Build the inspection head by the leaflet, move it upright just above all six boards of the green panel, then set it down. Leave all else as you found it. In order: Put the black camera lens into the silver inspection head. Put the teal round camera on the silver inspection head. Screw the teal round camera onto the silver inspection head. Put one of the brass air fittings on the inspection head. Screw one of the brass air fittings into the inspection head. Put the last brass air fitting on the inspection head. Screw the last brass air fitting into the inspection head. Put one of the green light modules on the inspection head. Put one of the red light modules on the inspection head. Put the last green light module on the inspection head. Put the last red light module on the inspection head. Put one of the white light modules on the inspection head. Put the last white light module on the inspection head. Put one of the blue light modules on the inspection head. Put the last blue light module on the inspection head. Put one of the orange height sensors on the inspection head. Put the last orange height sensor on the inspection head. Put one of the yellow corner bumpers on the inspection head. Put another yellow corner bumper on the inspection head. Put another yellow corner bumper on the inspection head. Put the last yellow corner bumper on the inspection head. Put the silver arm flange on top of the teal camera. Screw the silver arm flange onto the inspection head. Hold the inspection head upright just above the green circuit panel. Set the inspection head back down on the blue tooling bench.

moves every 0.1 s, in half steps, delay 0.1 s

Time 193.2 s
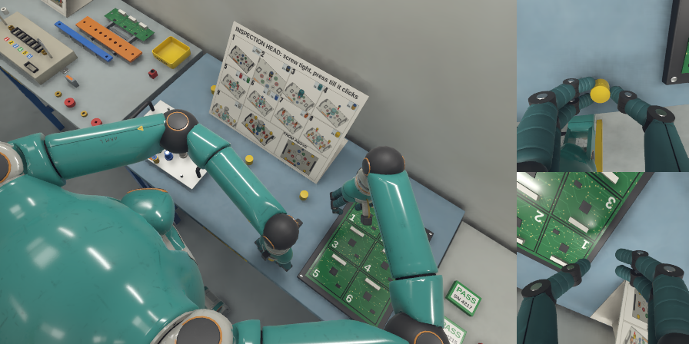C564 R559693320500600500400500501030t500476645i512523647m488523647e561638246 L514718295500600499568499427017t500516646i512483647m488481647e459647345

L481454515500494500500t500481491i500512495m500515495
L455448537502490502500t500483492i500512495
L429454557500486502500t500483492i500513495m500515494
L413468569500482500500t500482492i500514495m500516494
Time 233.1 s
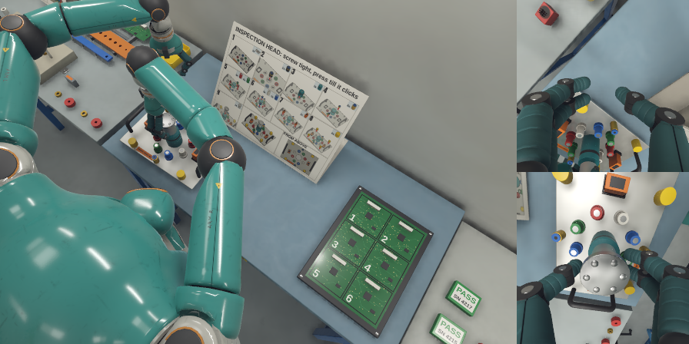C564 R438695382499600499476499403049t500467645i512533646m488532646e484638323 L437698432500600501599500513030t500524645i512477646m488477646e373631393

R500500500500386502500t500511500i500488500m500489500e500494500
R500500500500420500500t500512500i500488500m500489500
R500500500500464500500t500502500i500499500m500499500
R500500500t500507497i500494498m500494498
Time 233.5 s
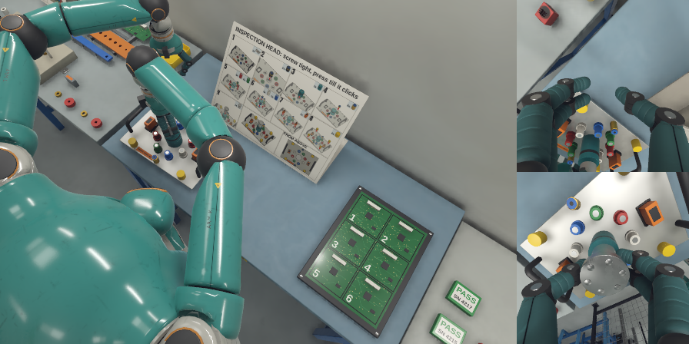C564 R438695382499600499542500409030t500476646i512523647m488523647e484637323 L437698432500600501599500513030t500524645i512477646m488477646e373631393

Rt500518493i500486495m500486495
R500500500500502500500t500526488i500479492m500479492 L500500500
R500504500500536498500
R500508500500582498500t500526488i500479492m500478492
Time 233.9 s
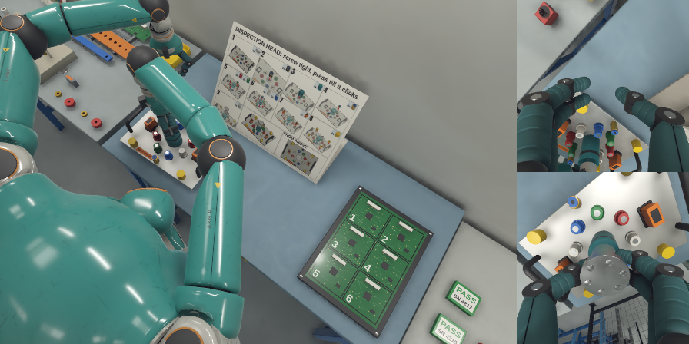C564 R438695382499600499540499408027t500478644i512522646m488522646e484638323 L437698432500600501599500513030t500524645i512477646m488477646e373631393

R502508500500606500500t500525489
R502508500500614500500e506504501
R500508500500616500500e506502501
R500508500500618500500e504506501
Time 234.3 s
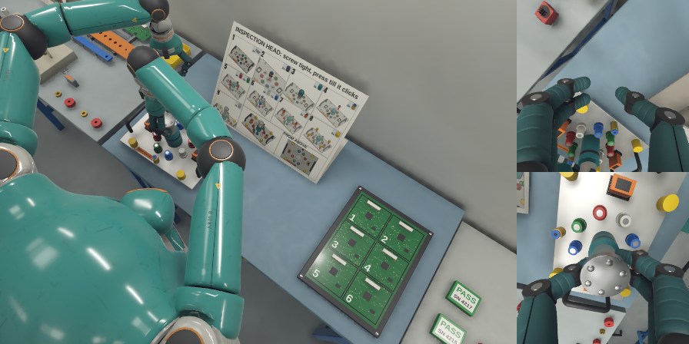C564 R438695382499600499463499407026t500479644i512522646m488522646e484638323 L437698432500600500599500513030t500524645i512477646m488477646e373631393

R500508498500618500500e502506498
R500508498500616498500e502506498
R500508500500616498500e502506500
R498508500500616500500e502508500
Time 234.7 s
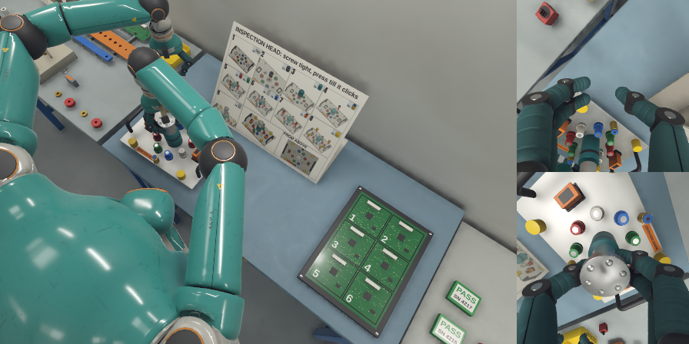C564 R438695382499600499405499468026t500479644i512522646m488522646e484638323 L437698432500600501599500513030t500524645i512477646m488477646e373631393

R498508500500616500500e500508500
R498508500500616500500e498506500
R498508500498616500500e498506500
R498508500498616500500e498508502
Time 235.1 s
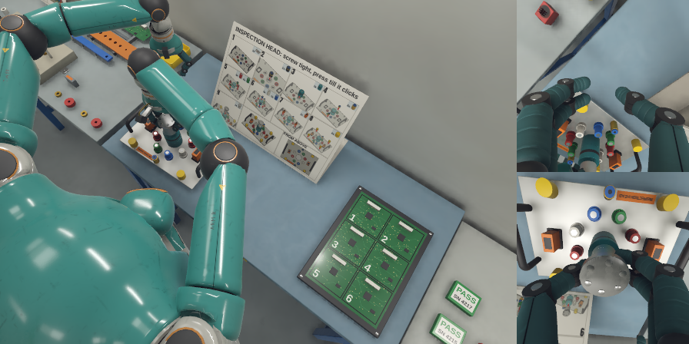C564 R438695381499600500415499552026t500478644i512522646m488522646e485639323 L437698432500600501599500513030t500524645i512477646m488477646e373631393

R498508502498618498500e496508499
R498508502500618498500e496506499
R498508502500616500500e498506500
R498508502500616500500
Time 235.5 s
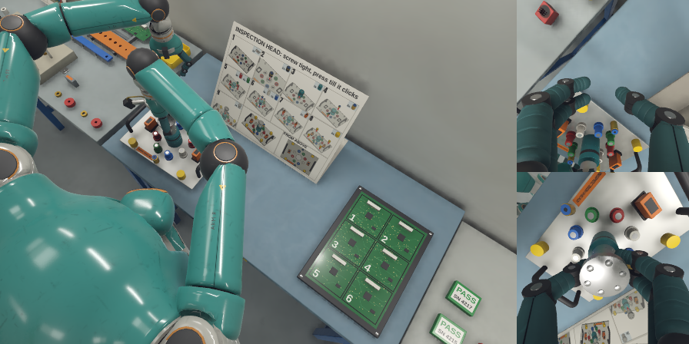C564 R438696381499600500485500599026t500478644i512522645m488521646e485640323 L437697432500600501599500513030t500524645i512477646m488477646e373631393

R498508502498616500500
R500508502498618500500
R500508502498618500500
R500508502500618500500e498506500
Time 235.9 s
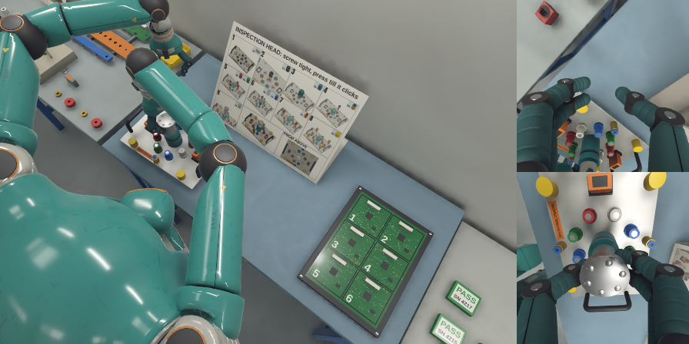C564 R437696381499600499566501575026t500478644i512522645m488522646e484641323 L436698432500600501599500513030t500524645i512477646m488477646e373631393

R500508502500616500500e500504500
R500508502500616500500t500523490i500481494m500481493e498506500
R500506502498616500500t500511497i500491498m500491498e498508500
R502502502498614500500t500499500i500501500m500500501
